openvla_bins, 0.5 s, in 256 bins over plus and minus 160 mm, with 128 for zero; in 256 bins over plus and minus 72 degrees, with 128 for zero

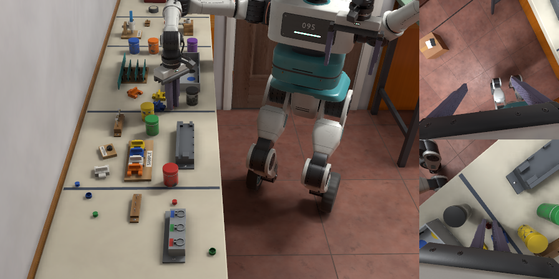R -135 -129 1790, -2 79 61, -69 43 -59, 18. L 441 -235 1541, -2 79 61, -92 -25 30, 128. Base. Camera 1008, 2 -79 -61

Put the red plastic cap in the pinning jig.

129 78 89 128 128 128 25 128 128 128 128 128 128 255 128 128 128
